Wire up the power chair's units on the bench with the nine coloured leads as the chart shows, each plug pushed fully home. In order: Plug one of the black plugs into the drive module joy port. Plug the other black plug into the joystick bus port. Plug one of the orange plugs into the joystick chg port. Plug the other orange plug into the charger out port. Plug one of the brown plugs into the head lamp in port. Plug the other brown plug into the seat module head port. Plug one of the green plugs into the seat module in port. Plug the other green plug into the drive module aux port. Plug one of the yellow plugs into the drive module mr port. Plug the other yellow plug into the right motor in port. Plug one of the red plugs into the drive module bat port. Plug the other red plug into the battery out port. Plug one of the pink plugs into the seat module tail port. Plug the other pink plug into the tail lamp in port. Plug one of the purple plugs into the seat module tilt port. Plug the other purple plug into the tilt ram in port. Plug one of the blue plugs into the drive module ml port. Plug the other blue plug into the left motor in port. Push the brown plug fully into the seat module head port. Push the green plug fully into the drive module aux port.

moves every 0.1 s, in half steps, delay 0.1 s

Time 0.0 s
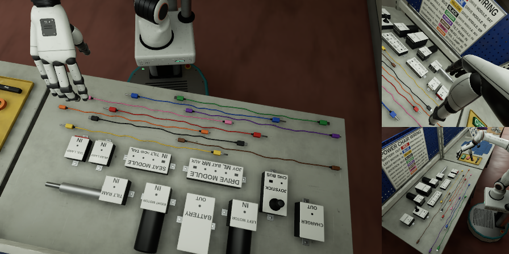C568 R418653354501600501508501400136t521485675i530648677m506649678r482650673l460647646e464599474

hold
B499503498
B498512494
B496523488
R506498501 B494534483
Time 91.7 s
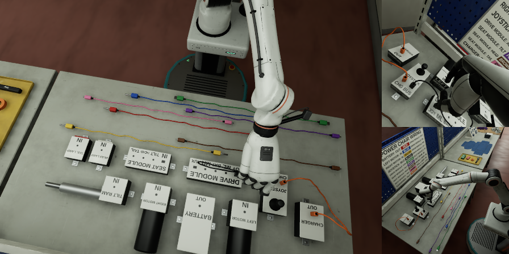C568 R548697289491599496498496400013t525542654i525591656m509562605r486557594l470555585e535602425

R414508559504494538500
R414512559504494540500
R416516560502496539500
R418520560502496537500
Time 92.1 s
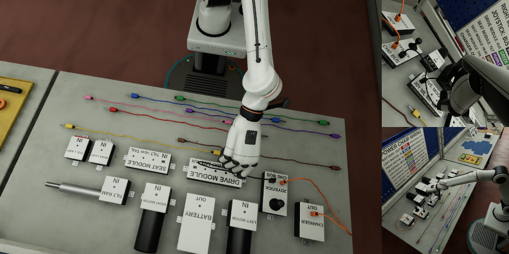C568 R528699302464593496503497400013t525542654i525591656m509562605r486557594l470555585e533597434

R418526558502496537500
R419534556502496537500
R423542555500496537500
R425550554499496535500
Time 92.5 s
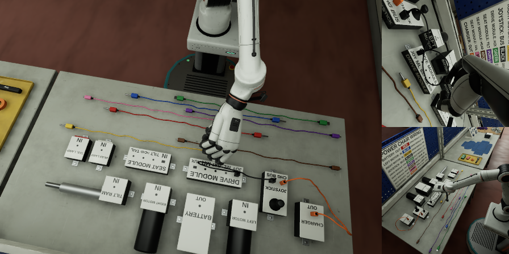C568 R509704315441581495507499400013t525542654i525591656m509562605r486557594l470555585e531594439

R430558551499496533500
R439566544499496533500
R452568535500496531500
R468562524498496528500
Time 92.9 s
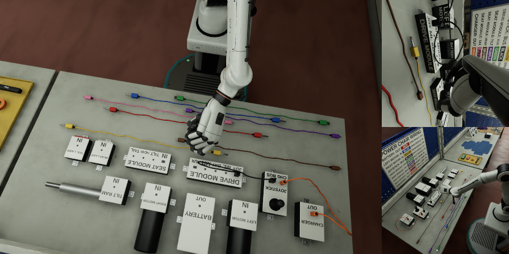C568 R494717325424565492511500401013t525542654i525591656m509562605r486557594l470555585e531597433

R483548515497496522500
R494526507499498514500
R497508503
hold
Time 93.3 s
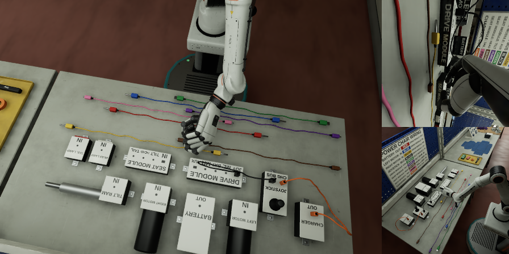C568 R490724327416554490513501401013t525542654i525591656m509562605r486557594l470555585e532601427

hold
R494510507
R490524510
R488538510
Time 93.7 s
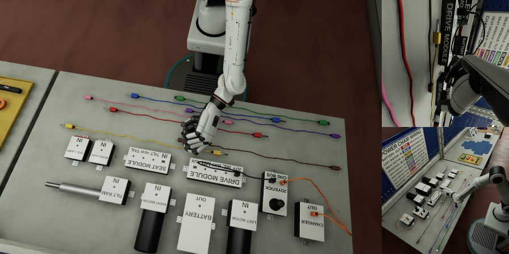C568 R489726328416554490513501401013t525542654i525591656m509562605r486557594l470555585e532602425

R490542508500500498500
R495536505502500498500
R499524504
R500512502
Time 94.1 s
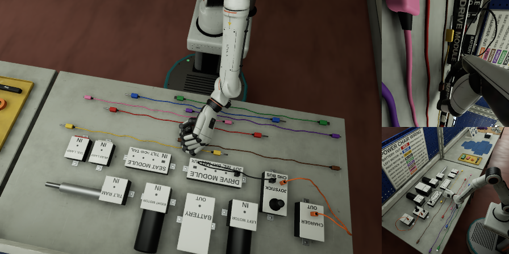C568 R488735329417554491513502401013t525542654i525591656m509562605r486557594l470555585e531605420

R500504502
Ri500500501
hold
hold
R499498504
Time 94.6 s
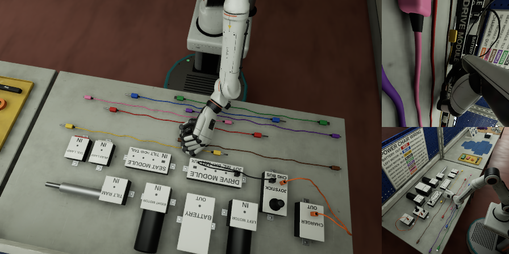C568 R488735329417554490513502401013t525542654i525591656m509562605r486557594l470555585e531606420

R500496502
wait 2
Ri499500500
hold
Rt500503500i500497500
Rt500505500i501495500
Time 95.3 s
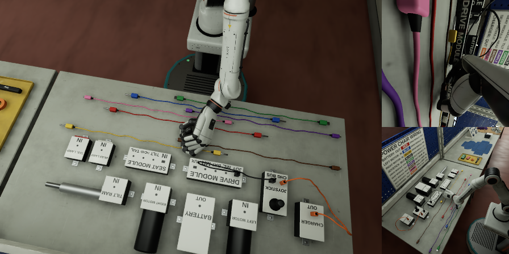C568 R488735329417554490513502401013t525542654i524591657m509562605r486557594l470555585e531605420

Ri501494500
Rt500503500i501494499
Rt500502500i501494499
Rt500502500i501495500
